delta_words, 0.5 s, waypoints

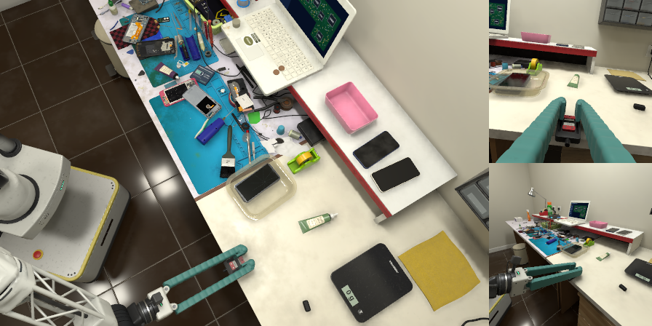R 11 1144 114, 83 31 46, 49 0 -87, 22. Camera 1179, 1 93 36, 100 -1 0

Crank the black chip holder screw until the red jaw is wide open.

R right 0 tipaway 0 open 11
